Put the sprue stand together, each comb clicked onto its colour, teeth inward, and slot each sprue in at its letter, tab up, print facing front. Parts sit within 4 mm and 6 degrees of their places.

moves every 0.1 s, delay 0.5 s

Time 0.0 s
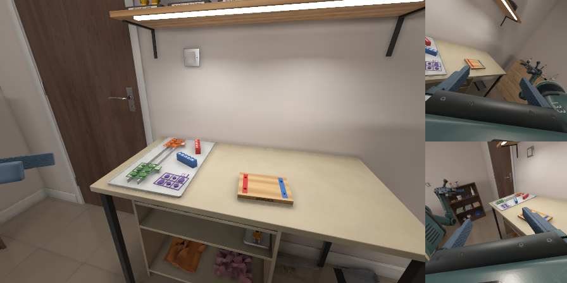C523 R571540292423507563563499578110e603609240 L441532305588507548547468418110e397602264 E499523

hold
R500497500 L500497500
R500491500e500491500 L500491500e500491500
R500483500e499483500 L500483500e501483500
R500477500e501477500 L500477500e499477501
R500475500e504476501 L500475500e497476502
R500476500e503477501 L500476500e498477501
R500479500e500480500 L500479500e500479500
R500483500e497482499 L500483500e502482498
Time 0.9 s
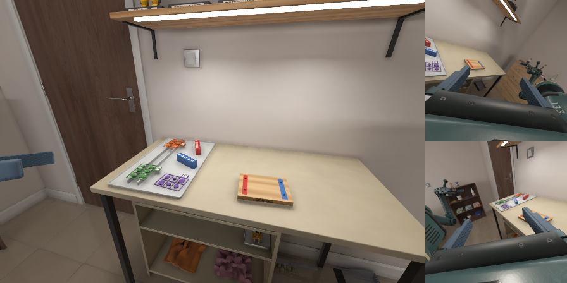C523 R571539292423507563563499578110e604609240 L441531305588507548547468418110e397602264 E498523

R500489500e493488498 L500489500e505488496
hold
hold
hold
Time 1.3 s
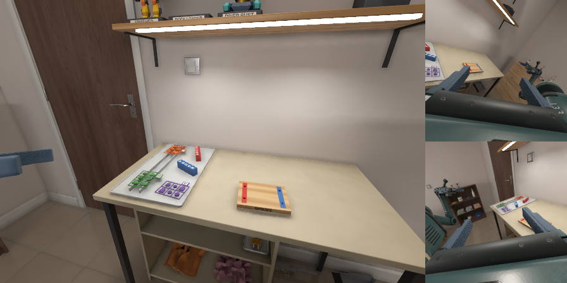C523 R571538292423507563563499578110e605608241 L441530305588507548547468418110e396601265 E499523

hold
hold
B500501498
B502504493
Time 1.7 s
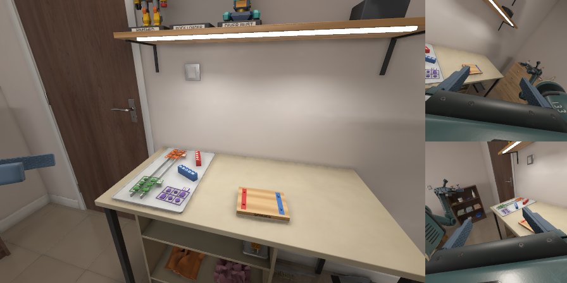C523 R571540292423507563563499578110e603609240 L441532305588507548547468418110e397602264 E499523

B505508485
B508513477
B510517468
B512521461
B515525454
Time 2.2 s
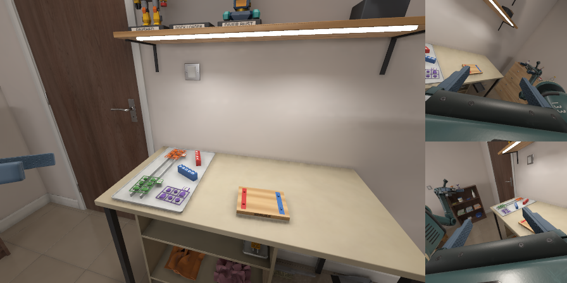C523 R571540292423507563563499578110e603609240 L441532305588507548547468418110e397602264 E499523

B517528449
B518530444
B520533439
B521535435
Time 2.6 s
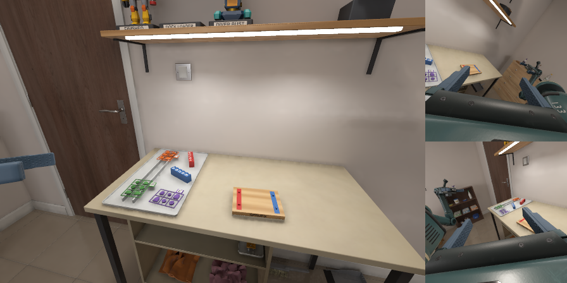C523 R571540292423507563563499578110e603609240 L441532305588507548547468418110e397602264 E499523

B522535434
B523535433
B523536433
B522535434
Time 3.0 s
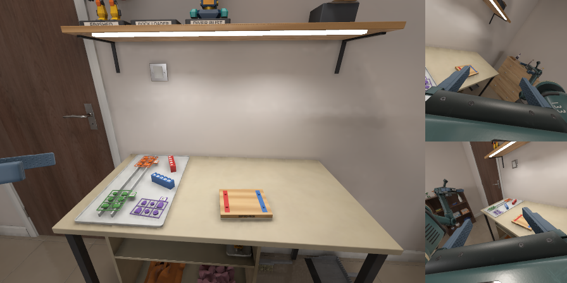C523 R571540292423507563563499578110e603609240 L441532305588507548547468418110e397602264 E499523

B521534436
B520532439
B518530443
B516527449
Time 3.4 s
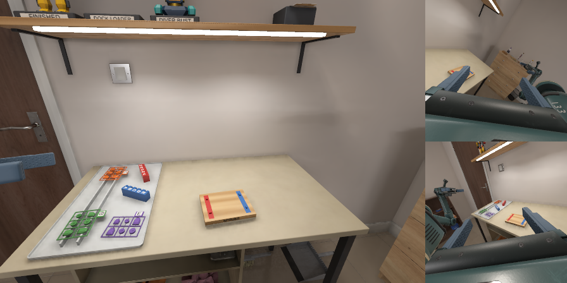C523 R571540292423507563563499577110e603609240 L441532305588507548547468418110e397602264 E499523

B514524456
B512521462
B510517469
B507512477
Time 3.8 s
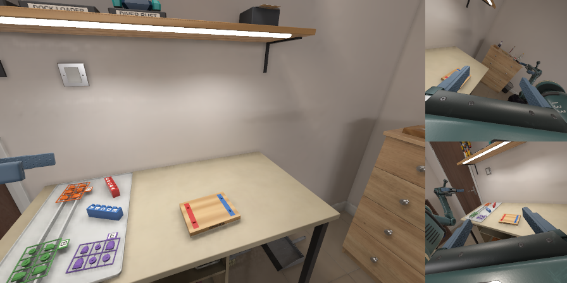C523 R571540292423507563563499577110e603609240 L441532305588507548547468418110e397602264 E498523

B504508485
hold
hold
hold
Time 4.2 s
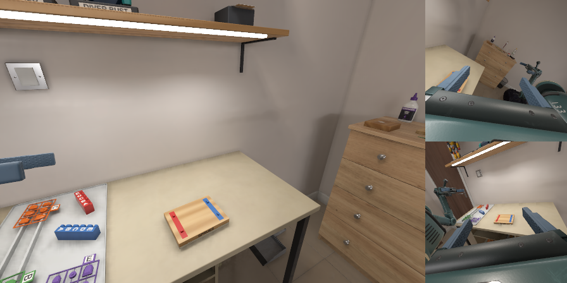C523 R571540292423507563563499577110e603609240 L441532305588507548547468418110e397602264 E498523

hold
hold
E501500
E516505
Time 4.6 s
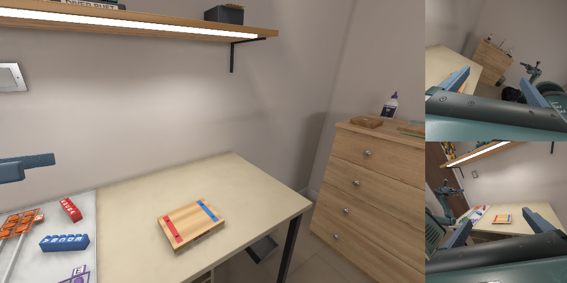C523 R571540292423507563563499578110e603609240 L441532305588507548547468418110e397602264 E498523

E544515
E578526
E603534
E611536
E599532
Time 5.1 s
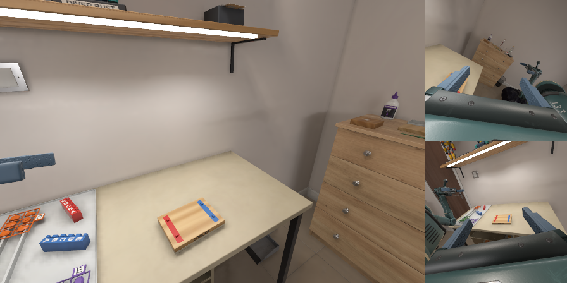C523 R571540292423507563563499577110e603609240 L441532305588507548547468418110e397602264 E499523

E570522
hold
hold
hold
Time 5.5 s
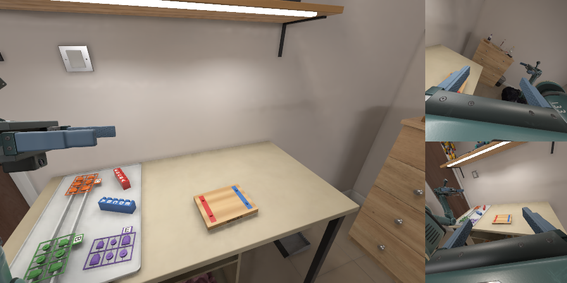C528 R586537271442507581581499558110e603607213 L464530318597507523524468408110e411600290 E514528

hold
hold
hold
L500500501500500500460
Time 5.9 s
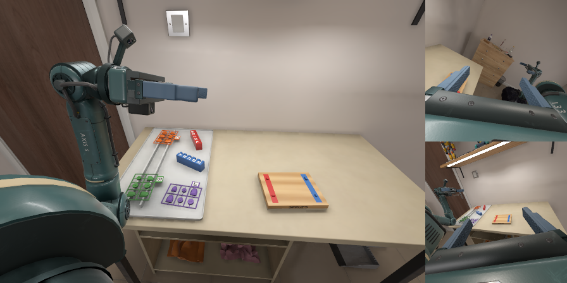C535 R596535239474507596596499526110e592604178 L498527325599507488491468406110e438597317 E534535

L501501504499498501460
L503502508498495503460
L505505515497490505500
L507507521497486506500
L507508525496485507460
L507509527495484508460
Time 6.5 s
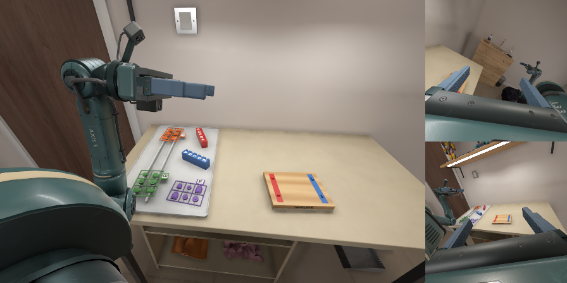C535 R597535237475507597597499525110e591604176 L500527325599507486489468406110e440597318 E535535

L507511528495483509463
L506511527496483510500e490486508
L505512527497484510500
L504513528496484510500
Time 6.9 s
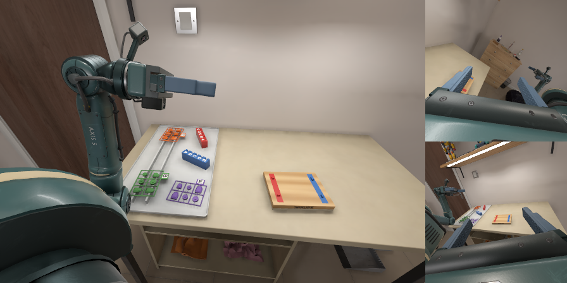C535 R597535237475507597597499525110e591604176 L502529332599513499504465407096e436595319 E535535

L503514528496484510500
L502515527497484510500
L502516528497484511500
L501517528497485511500
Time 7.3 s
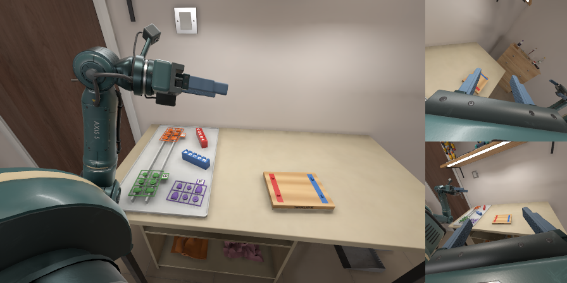C535 R597535237475507597597499525110e591604176 L505534343594527522531461413060e431590321 E535535

L500518528497485511500e504488509
L499519528498485511500e508491509
L499521528498485511500
L498522528498484510500
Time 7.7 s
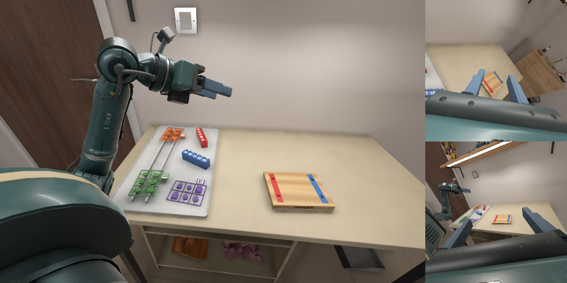C535 R597535237475507597597499525110e591604176 L506540356581543541557464426050e427582325 E535535

L496524528498484510500
L496526529499484510500
L495528530499484510500e506493505
L493530530500484510500e500487505
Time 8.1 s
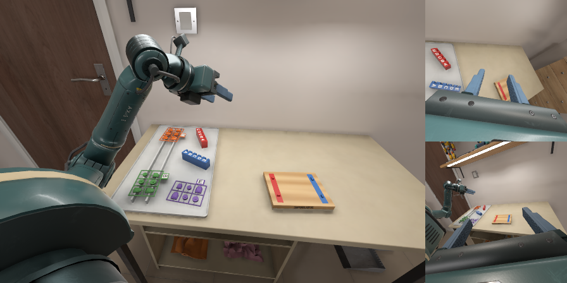C535 R597535237475507597597499525110e591604176 L507548368561557556577473443050e428576329 E535535

L491532532501483509500e500488505
L490535532501483508500e504491505
L489539532501482506500e504494504
L487541532503482504500e506497503
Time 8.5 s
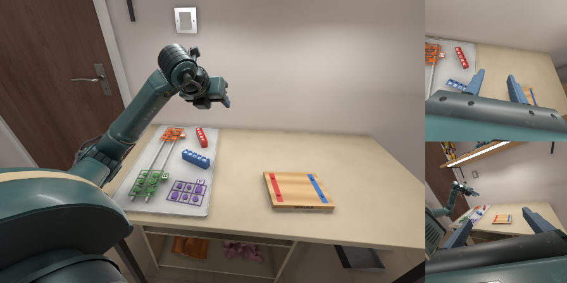C535 R597535237475507597597499525110e592604176 L505559380536566566592485464050e432574332 E535535

L486543531504483503500e505501501
L486543529504485501500e506500502
L487540525504487499500e505499502
L489534520504489497500e504498502
